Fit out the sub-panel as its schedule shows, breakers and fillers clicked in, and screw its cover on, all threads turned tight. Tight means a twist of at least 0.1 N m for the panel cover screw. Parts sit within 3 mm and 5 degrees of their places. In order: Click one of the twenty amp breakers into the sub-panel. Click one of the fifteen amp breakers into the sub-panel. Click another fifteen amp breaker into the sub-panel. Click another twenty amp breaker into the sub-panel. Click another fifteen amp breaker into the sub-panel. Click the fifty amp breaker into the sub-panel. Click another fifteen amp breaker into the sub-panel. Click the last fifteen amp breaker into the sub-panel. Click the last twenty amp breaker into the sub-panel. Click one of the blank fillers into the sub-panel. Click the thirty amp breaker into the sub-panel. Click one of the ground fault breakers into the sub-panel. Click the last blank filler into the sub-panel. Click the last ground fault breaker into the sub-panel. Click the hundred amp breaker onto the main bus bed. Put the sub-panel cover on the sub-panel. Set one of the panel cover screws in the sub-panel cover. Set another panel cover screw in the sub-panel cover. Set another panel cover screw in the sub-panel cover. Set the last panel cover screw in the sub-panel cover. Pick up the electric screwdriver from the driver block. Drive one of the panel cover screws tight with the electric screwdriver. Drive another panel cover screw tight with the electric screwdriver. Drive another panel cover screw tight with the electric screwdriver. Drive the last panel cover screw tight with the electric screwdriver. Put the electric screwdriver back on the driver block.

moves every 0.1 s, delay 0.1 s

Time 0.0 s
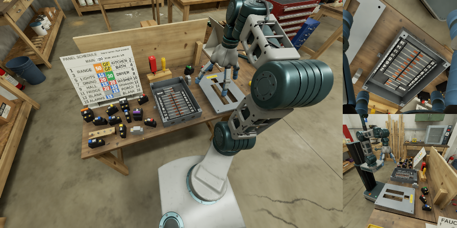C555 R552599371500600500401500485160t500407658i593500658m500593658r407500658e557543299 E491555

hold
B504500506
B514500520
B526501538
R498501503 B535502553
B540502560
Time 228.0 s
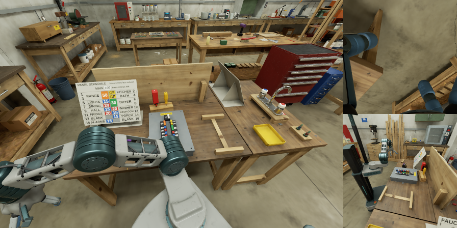C542 R366652284481598507402481500093t500445658i624500638m500557658r376500638e446576299 E462543

R495517558496527497500t500512479m500488485e488515527
R496517559496527497500t500512474m500487476
R496517558496527497500t500511482m500488476
R495517558496527497500t500510490m500489483
R495517558496527497500t500509497m500490492
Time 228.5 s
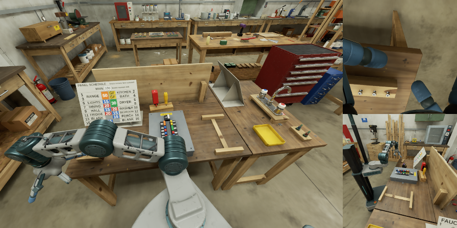C542 R364662318492600505416490553048t500468631i624500638m500535636r376500638e440584314 E462543

R496517557496527497500m500491497
R496518554497525497500t500505500
R496520545498521497500t500505500m500494499e486526522
R498523529498514499500m500495500e490523515
R500522514499507500500t500502498i499500501m500496497r501500501
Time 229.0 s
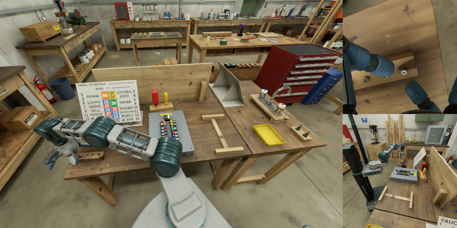C542 R362673346500600501448499586025t500479628i624500638m500523627r376500638e432596329 E462543

R500513504t500501500i501500500m500499500r500500501
Rt500503498i499500501m500496497r501500501
Rt500506496i494500505m500491494r506500505
Rt500500501i499500501m500500501r502500502
Ri502500498r498500498
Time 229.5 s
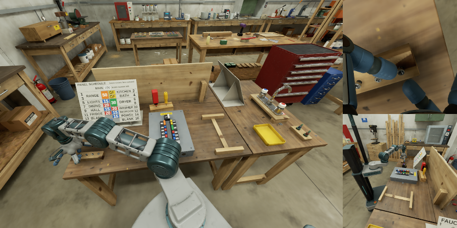C542 R362677350500600500454500589014t500484625i622500640m500516624r378500640e430598331 E462543

R500503501m500504504
R500508502
R500511502
R500510501500499500500
R499506500
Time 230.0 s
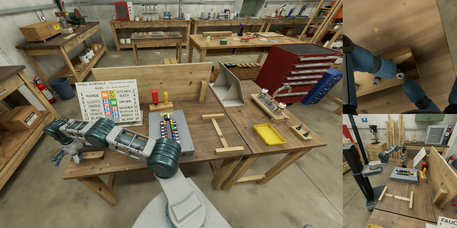C542 R362680350500600500454500589018t500482627i624500638m500518627r376500638e430599331 E462543

hold
Rt500499501
R500503500
Rm500501502
R500502500t500499502
R500500499t500498502m500502502
hold
R500501499t500498502m500502502
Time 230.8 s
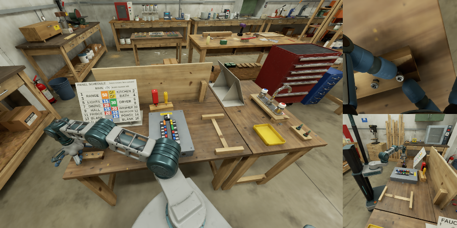C542 R361680350500600500453500588018t500481627i624500638m500518627r376500638e429600331 E462543

R500502499
hold
Rt500499502
hold
Rm500501502
hold
R499501499
R499500499
hold
R499502499
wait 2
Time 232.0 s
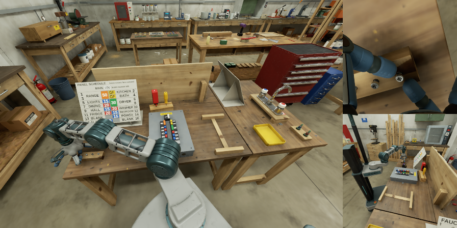C542 R361680350500600500453500588019t500481628i624500638m500519628r376500638e429600331 E462543

R500502499m500501501
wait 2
R500500498
hold
Rt500499500
R500502500
hold
Rm500500501
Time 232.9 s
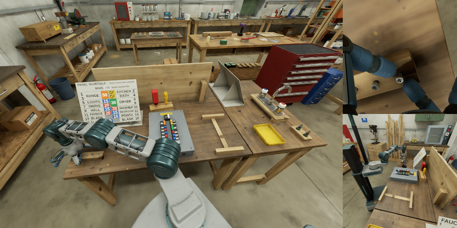C542 R361680349500600500453500588020t500481628i624500638m500519628r376500638e429600330 E462543

Rm500500501
Rm500500501
Rt500505500m500495500
hold
Rt500505500m500495500
Rt500505500m500495500
Rt500505500m500495500
Rt500500499i499500501m500499499
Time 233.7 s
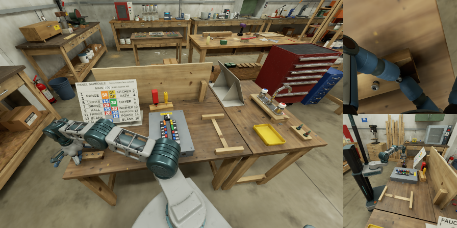C542 R361680349500600500453500588006t500487628i624500638m500513628r376500638e429600330 E462543

Rt500500498i497500503m500498497r505500504
Ri494500505r507500506
Ri493500506m500498499
Rt500501500i493500505r506500505
Ri494500505r507500505
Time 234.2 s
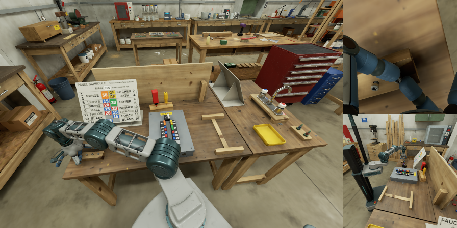C542 R361680349500600500453500588006t500487627i619500642m500512626r382500643e429600330 E462543

Ri494500504
Ri496500503
hold
R500498500
R500492500
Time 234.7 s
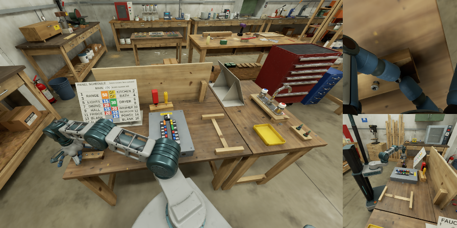C542 R361680349500600500453500588006t500487627i612500648m500512627r388500647e429600330 E462543

R501486500500501500500
R502483500
R510482500500505500500
R524480500500512500500e525481505
R540479501501520500500e537474505
